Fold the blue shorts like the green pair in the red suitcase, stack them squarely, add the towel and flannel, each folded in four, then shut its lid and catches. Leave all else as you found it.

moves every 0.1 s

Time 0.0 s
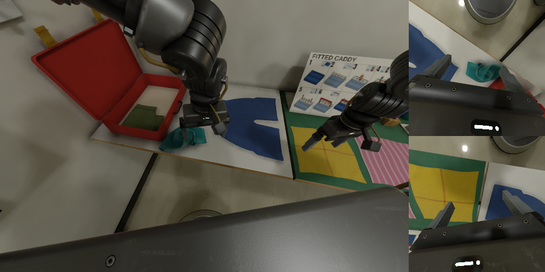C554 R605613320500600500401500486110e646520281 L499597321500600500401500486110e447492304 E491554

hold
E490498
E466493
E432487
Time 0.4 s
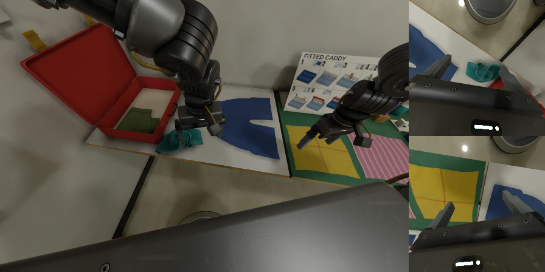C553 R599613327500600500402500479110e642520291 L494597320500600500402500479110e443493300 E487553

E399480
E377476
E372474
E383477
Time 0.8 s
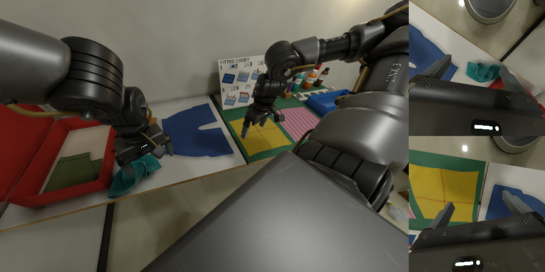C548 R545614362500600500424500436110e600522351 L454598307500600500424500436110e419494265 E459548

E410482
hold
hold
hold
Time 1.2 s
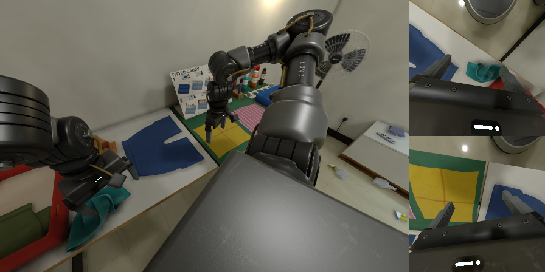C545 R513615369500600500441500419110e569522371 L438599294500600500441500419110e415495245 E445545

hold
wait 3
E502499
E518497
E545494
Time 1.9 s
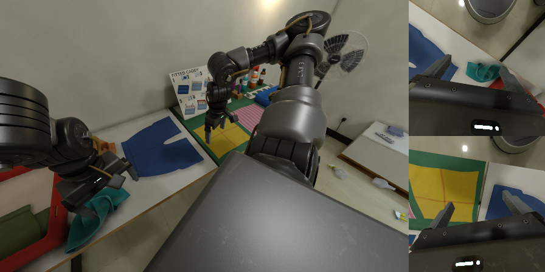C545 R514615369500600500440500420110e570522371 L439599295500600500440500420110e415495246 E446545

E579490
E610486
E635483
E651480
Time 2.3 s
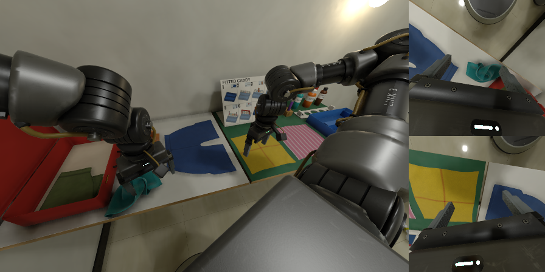C542 R565616352500600500414500449110e617523332 L467600312500600500414500449110e425496277 E469542

E657479
E654480
E639482
E614485
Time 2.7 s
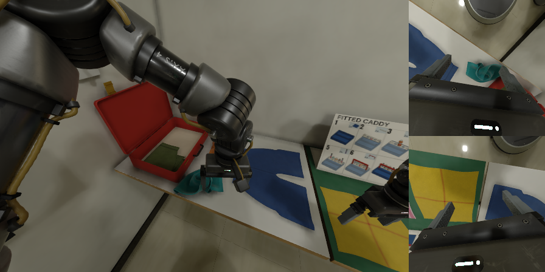C537 R622617288500600500401500511110e652525240 L520601315500600500401500511110e466497311 E506537

E582490
hold
hold
hold
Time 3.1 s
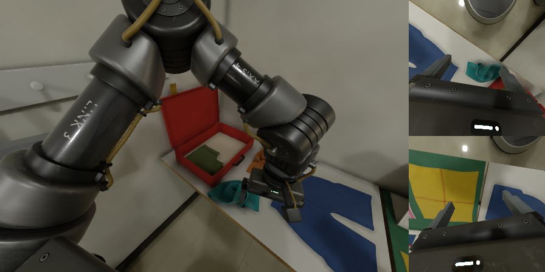C535 R632618251500600500407500538110e648525197 L542602306500600500408500538110e488497317 E522535

hold
hold
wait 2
R500499500 L500499500
R500494500e500494500 L500494500e500494500
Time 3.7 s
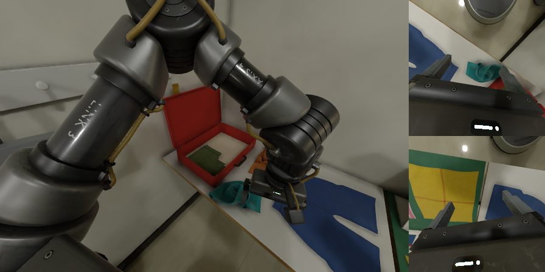C535 R633618250500600500408500539110e647525196 L542602305500600500408500539110e489498317 E522535

R500485500e500485500 L500485500e500485500
R499476500e500477500 L499477500e499477500
R499472500e499475499 L499473500e498474499
R499473500e499475499 L499473500e498475499
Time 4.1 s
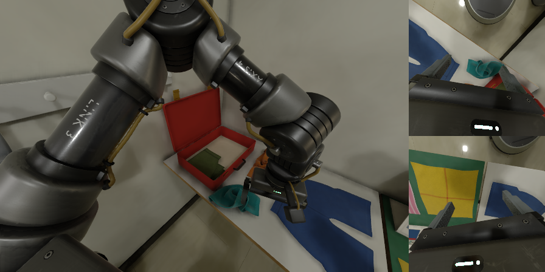C535 R633616250500600500408500539110e647526196 L542601305500600500408500539110e489498317 E522535

R500476500e499477499 L500475500e499477500
R500479500e500478500 L500479500e500479501
R500485500e502482502 L500485500e503482502
hold
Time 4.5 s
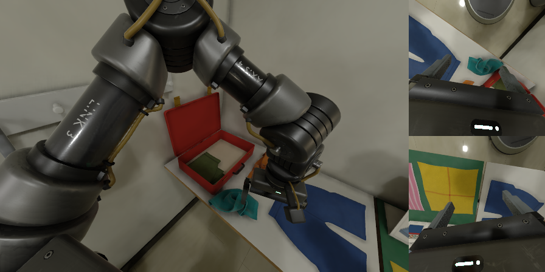C535 R633618250500600500408500539110e647526196 L542602305500600500408500539110e489498317 E522535

hold
hold
hold
hold
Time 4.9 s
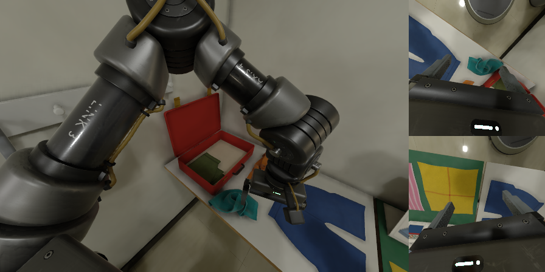C535 R633618250500600500408500539110e647525196 L542602305500600500408500539110e489498317 E522535

hold
B504500496
B515500484
B530499468
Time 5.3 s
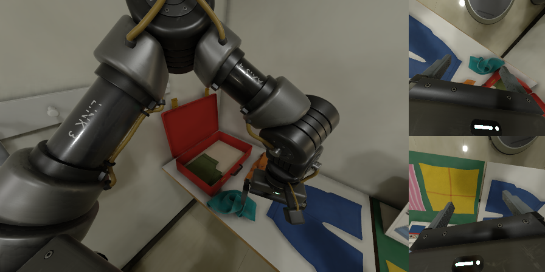C535 R633617251500600500408500539110e648525198 L543601306500600501408500539110e488498317 E522535

R502501502 L503501503 B544498454
B553497445
R503502502 B560497439
B562497437
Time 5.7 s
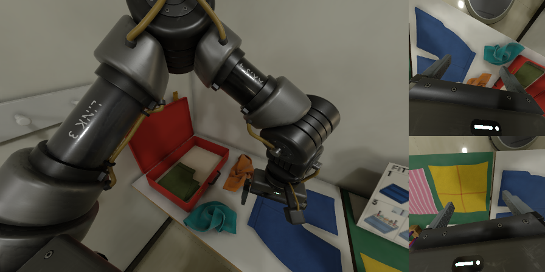C535 R633618250500600500408500539110e647525195 L542602305500600500408500539110e486498314 E522535

R500499498 L500499498 B559497439
B552497443
B542498455
L499499498 B530499470
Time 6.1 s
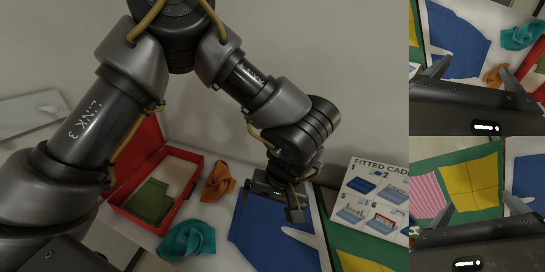C535 R632618250500600500408500539110e646526195 L542602305500600500408500539110e487497315 E522535

R498499499 B514499486
R496498500
L495498497
hold
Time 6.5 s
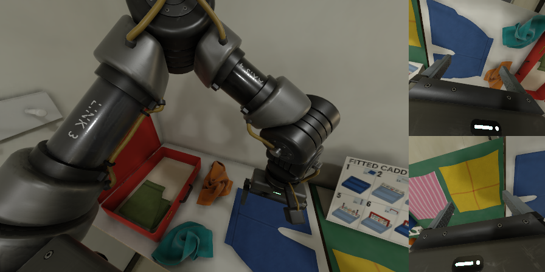C535 R633618250500600500408500539110e648525196 L542602305500600500408500539110e489498317 E522535

R501500500
hold
hold
hold
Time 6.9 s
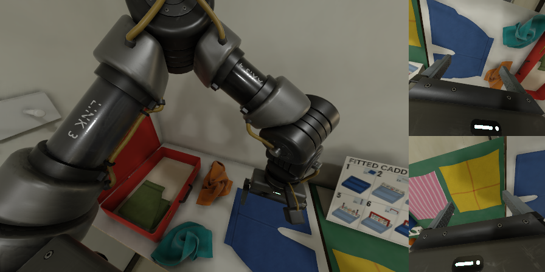C535 R632618250500600500408500539110e647525195 L542602305500600500408500539110e488497317 E522535

hold
B500500500 E497505
E487526
E471554
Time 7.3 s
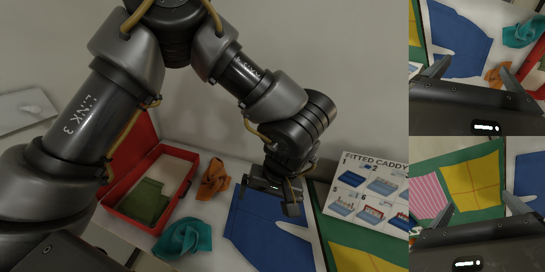C538 R632617254500600500407500536110e648524200 L540601307500600500407500536110e487497317 E521538

E459579
E456584
E466566
hold
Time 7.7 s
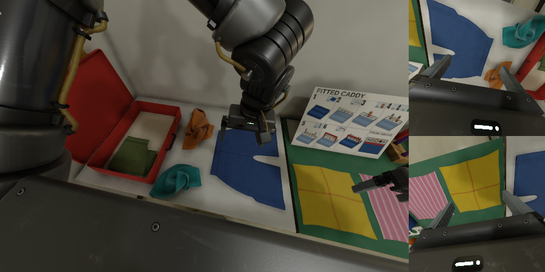C556 R627612280500600500402500520110e652520229 L528596316500600500402500520110e473492317 E511556

hold
hold
hold
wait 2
L499500500500499500500
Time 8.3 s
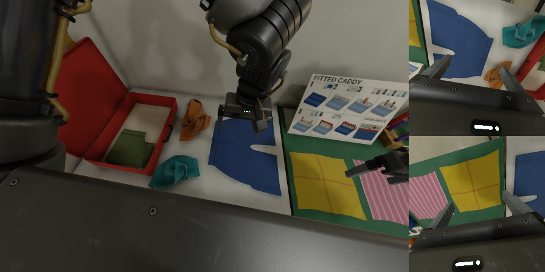C558 R626612282500600500402500518110e652519233 L526596317500600500402500518110e471491317 E510558

L496503502500496500500
L492506504500492500495
L487510507500487500500
L483512508500484500492
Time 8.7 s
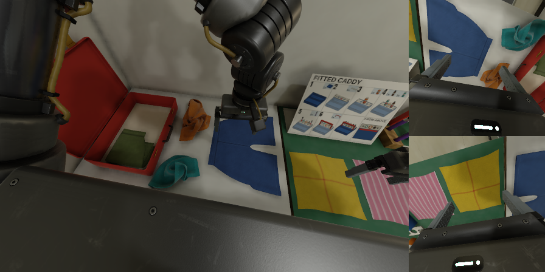C558 R626612282500600500402500518110e652519233 L524597318500600500401500511110e469493320 E510558

L482513509500482500500
L482513509500482500496
L482513509500481500500
L482514509500481500497
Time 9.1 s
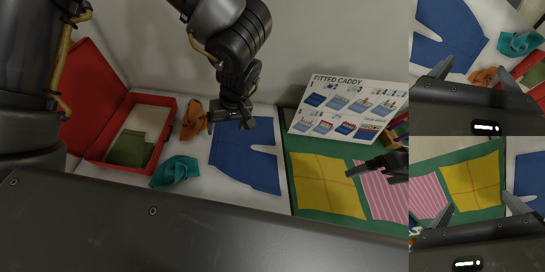C558 R626612282500600500402500518110e652519232 L516603322500600500402500482098e464497325 E510558

L482513509500482500500
L482514509500482500497
L482513508500482500500
L482513509500481500496
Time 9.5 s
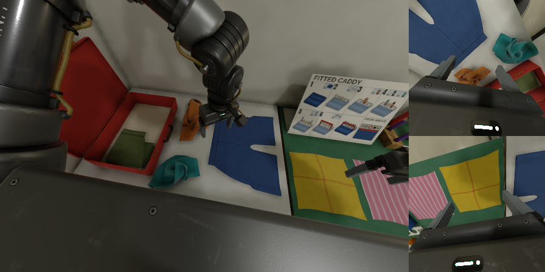C558 R626612282500600500402500518110e652519232 L509609326500600500410500457092e459501330 E510558

L482513509500481500500e488508508
L482514509500481500497
L482513509500482500500
L482513509500482500497
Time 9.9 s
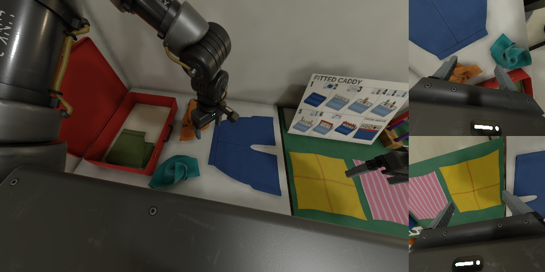C558 R626612282500600500402500518110e652519232 L502614330500600500424500435085e453505334 E510558

L482513509500482500500
L482513509500482500496
L482514509500481500500
L483514508500482500497
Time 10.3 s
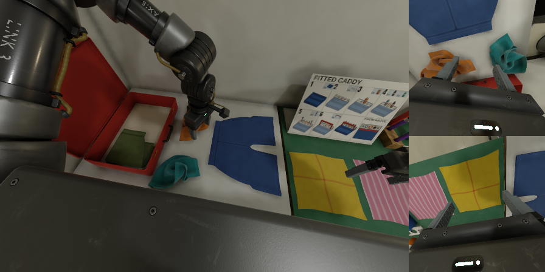C558 R626612282500600500402500518110e652519232 L495620333500600500443500418078e447510338 E510558

L482513509500482500500
L482513509500482500496
L483513509501482500500
L483513508500482500500e481519509
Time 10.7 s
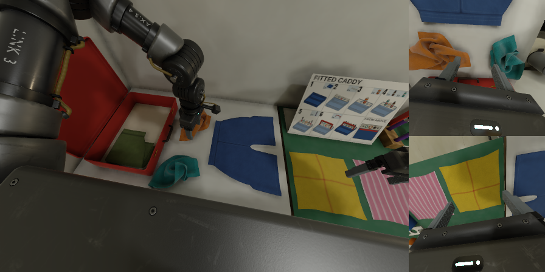C558 R626612282500600500402500518110e652519232 L488625337500600500466500406071e441515341 E510558

L486510507500485500500e481518508
L490508505500490500500
L495504503501495500500
hold
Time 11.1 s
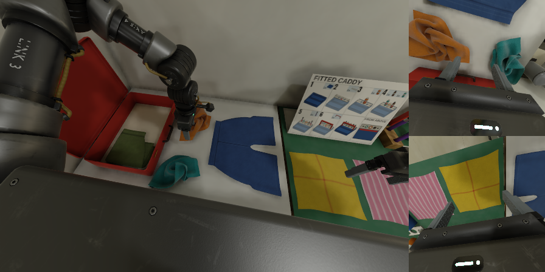C558 R626612282500600500402500518110e652519232 L483629339500600500482500402071e436520343 E510558

hold
hold
hold
L490500503499496501500
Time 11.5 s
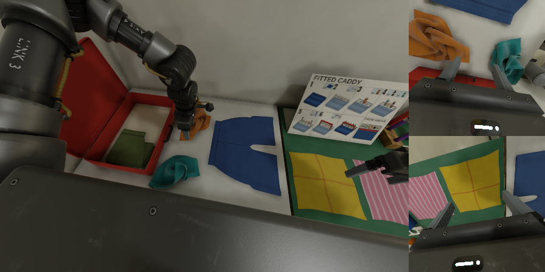C558 R626612282500600500402500518110e652519232 L483629339500600500482500402071e435520343 E510558

L480500507498492502500e481505501
L468500511498487503500e469510501
L461500513498485504500e465509500
L458500513498483505500e466507498
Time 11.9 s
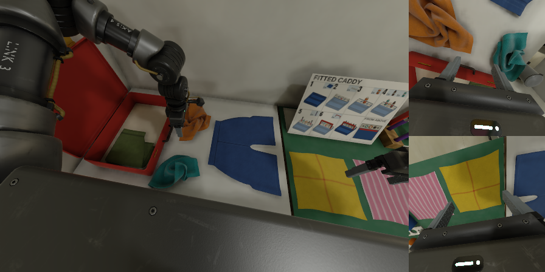C558 R626612282500600500402500518110e652519232 L472629343497600498498498400071e424523343 E510558

L459500512497482505500e467511498
L460500511497482505500e468510496
L461500510498483505500
L462500509498483505500
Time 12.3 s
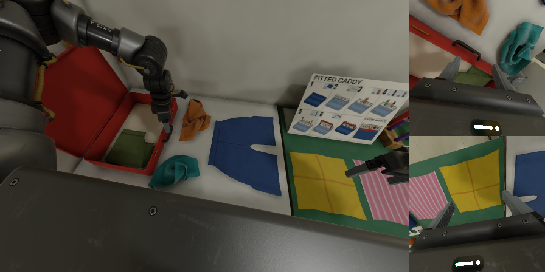C558 R626612282500600500402500518110e652519232 L458629347492599493520494402071e412526342 E510558

L462499508498482505500
L464501507498482506500
L464504506497483507500
L465509505497484508500
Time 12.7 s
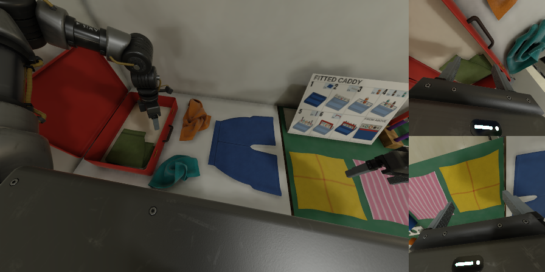C558 R626611282500600500402500518110e652519232 L441629351486598486546494412071e404527340 E510558

L466513505498484509500
L468518504498485509500
L470521504498485508500
L476519503498488507500e502512504
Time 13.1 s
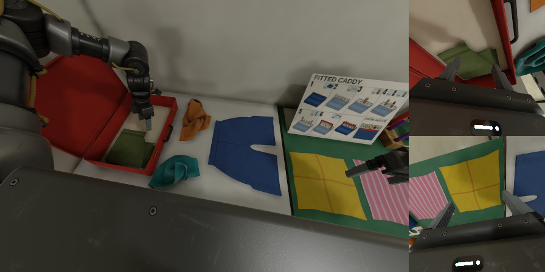C558 R626612282500600500402500518110e652519232 L429635353479596480563497422071e401533340 E510558

L484513502499491505500
L492506501499495503500
hold
hold
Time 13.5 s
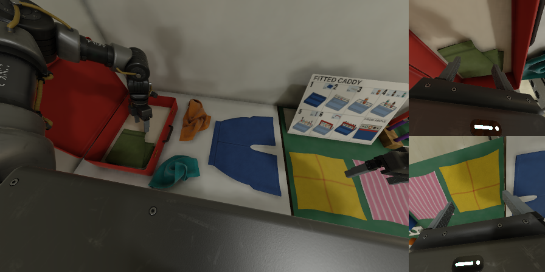C558 R626612282500600500402500518110e652519232 L423640353476594475572500430071e402536341 E510558

L500500499
hold
R500500500
R501501500
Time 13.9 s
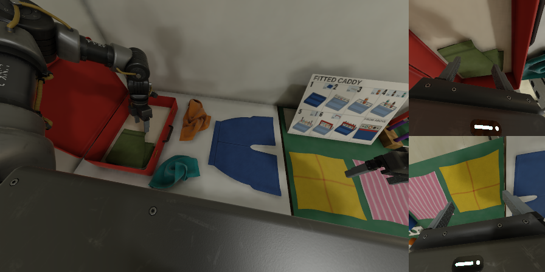C558 R626612282500600500402500518110e652519232 L423640353476594475571500430071e402536341 E510558

R502502500501499501500
R502503501502497502500
R503505501503496503500e503509489
R504507502504495503500e503510488
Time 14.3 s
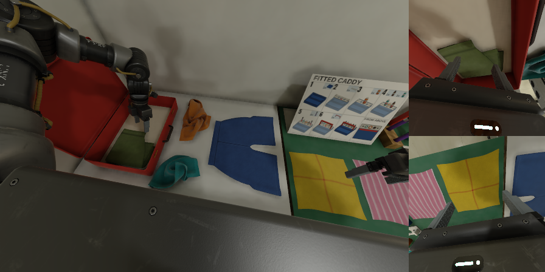C558 R627614283497600503401497514110e653522230 L423640353476594475571500430071e402536341 E510558

R505509503505494503500e504515486
R504511504506493504500e505520484
R503513505506491504500
R502516508507489505500
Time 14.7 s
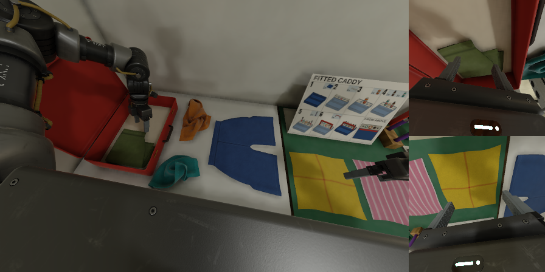C558 R629618285491599510400491502110e655529224 L423640353476594475571500430071e402536341 E510558

R500519510508487505500
R497521513510485505500e504537490
R493523516511483504500e503540494
R488525521511481504500e503543501
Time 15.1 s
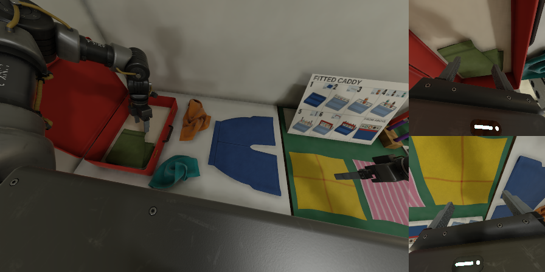C558 R627627291480596521404485478110e657544219 L423640353476594475571500430071e402536341 E510558

R484526525512479503500e502544507
R480527529513477502500e501542513
R475526533514474501500e498543520
R470523539515471499500e497540529
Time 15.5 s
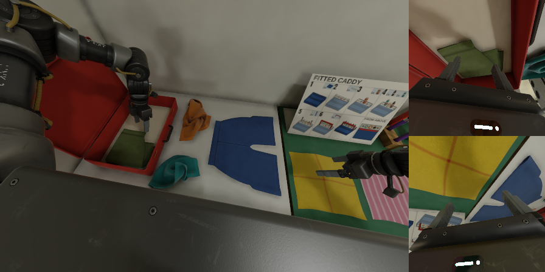C558 R620636301471592528414488450110e657562224 L423640353476594475571500430071e402536341 E510558

R465523541515469497500e495537536
R464519543516469495500e493530541
R461515545516467494500e491525545
R460511545516466492500e489518550
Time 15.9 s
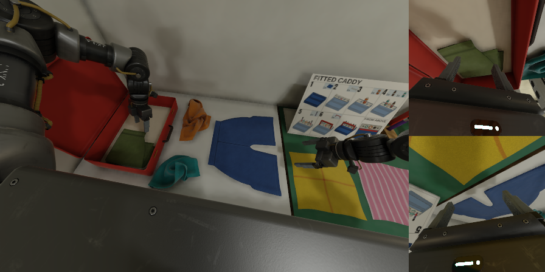C558 R606645318462587532445506417110e655575240 L423640353476594475571500430071e402536341 E510558

R460507545517465489500e487511553
R461505544517465487500e485504554
R464502541516464485500e483497555
R468500538514464483500e481490555
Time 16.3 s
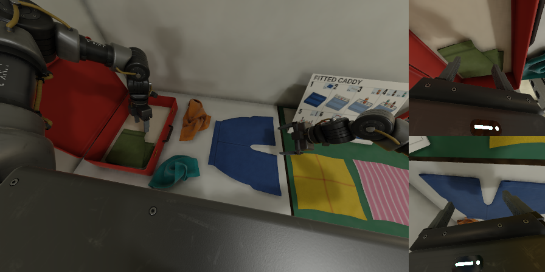C558 R590647336461586532494533406110e649577263 L423640353476594475571500430071e402536341 E510558

R473498533513465482500e479484553
R477497529511465481500e478478550
R483496525510465480500e477474546
R490495522508467479500e475472543
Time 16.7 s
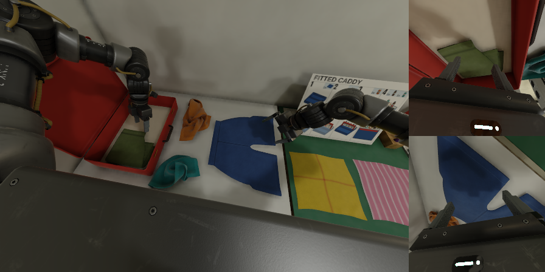C558 R580646350471591528555540426110e640569283 L423640353476594475571500430071e402536341 E510558

R496494519506469479500e475470538
R501492517504472480500e476468533
R506490516503474480500e476468529
R510488515502478481500e478469524
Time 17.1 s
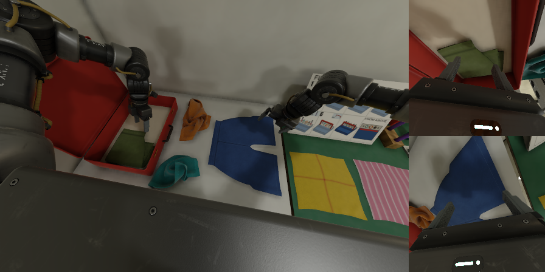C558 R581642357487596525587523457110e631556297 L423639353476594475571500430071e402535341 E510558

R511487514502481483500e481473518
R511487512501484485500e482475515
R511490509501487488500e486482511 L500500500
R509490508501490490500e490484507
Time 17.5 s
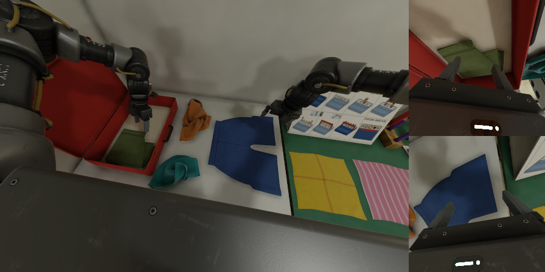C558 R586638362501597525597505477110e624547303 L423640353476594475571500430071e403536341 E510558

R506492506500493493500e491489506
R504496503e495493503
R501499501500499499500
hold
